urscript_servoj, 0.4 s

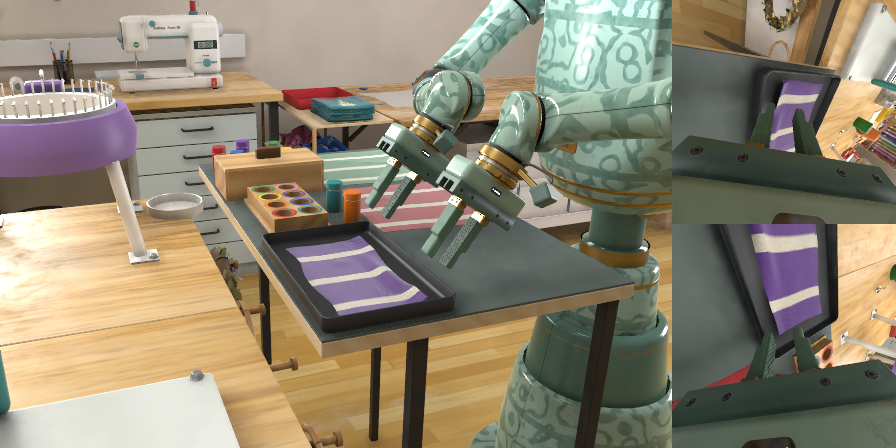R joints 47 7 -67 94 43 -108 12, 503 9 70, 60 1 -80, 80 0 60, 25. L joints 70 48 -94 112 51 -78 12, 505 209 69, 59 0 -81, 81 0 59, 25. Torso joints 414. Base. Camera 935 944 427, -33 -87 -35, -93 35 1
servoj([0.8183, 0.1305, -1.1755, 1.6388, 0.7570, -1.8877, 0.2027]) # right
rq_move(197) # right
servoj([1.2166, 0.8400, -1.6474, 1.9625, 0.8942, -1.3592, 0.2109]) # left
rq_move(197) # left
set_torso([0.414])
set_base([0.000, 0.000, 0.0000])

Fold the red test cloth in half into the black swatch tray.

servoj([0.8029, 0.1459, -1.1536, 1.6785, 0.7991, -1.9312, 0.2105]) # right
rq_move(190) # right
servoj([1.2407, 0.8323, -1.6692, 1.9855, 0.9297, -1.3942, 0.2378]) # left
rq_move(190) # left
set_base([0.000, 0.000, -0.0001])
